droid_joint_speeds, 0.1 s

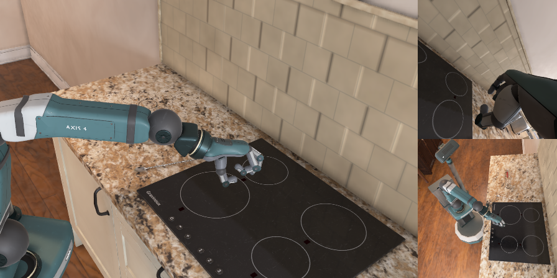R joints -12 1 96 24 -13, 625 130 238, 40 -5 -91, 86 37 36, 17, tips 17 24 106, 17 69 106, 6 44 74. Torso joints 491. Camera 642 -645 879, -11 82 -57, 99 15 3

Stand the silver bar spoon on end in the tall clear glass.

[-0.29, -0.30, 0.75, -0.89, -0.28, 0.81, 0.000, 0.000, 0.000, 0.000, 0.000, 0.000, 0.000, 0.000, 0.000, 0.000]
